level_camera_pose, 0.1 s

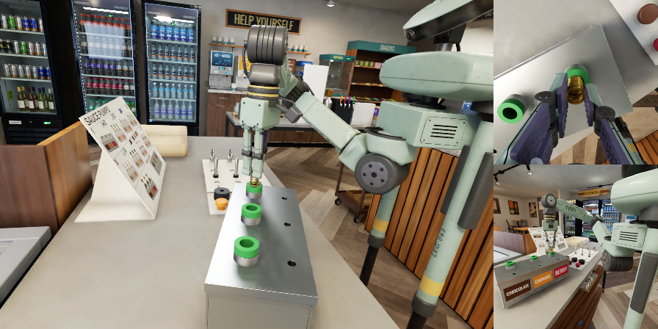R 36 204 561, 0 100 0, 52 0 85, 18. Base. Camera 397, 3 34 94, 100 -8 0
R509551390500600500552500585018 B500500500

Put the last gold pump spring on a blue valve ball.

R510551390500600500552500585010
